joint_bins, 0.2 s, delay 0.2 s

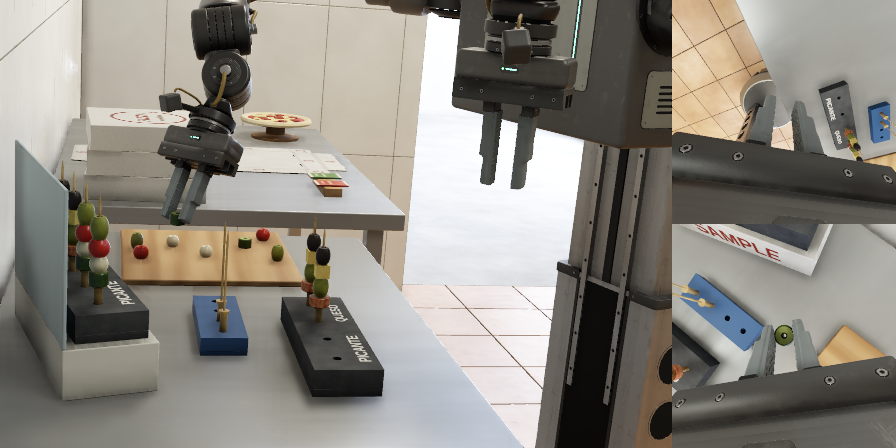R joints 92 50 -116 118 -41 -26 -63, 535 -256 132, 44 25 -86, 50 -87 0, 21. L joints 131 43 -127 129 -66 19 -154, 421 300 298, 0 0 -100, 57 -82 0, 20. Torso joints 841. Camera 1108 1099 490, -51 -83 -24, -86 51 7

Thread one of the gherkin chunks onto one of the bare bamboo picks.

136 104 133 137 109 124 167 41 128 128 128 128 128 128 128 47 128
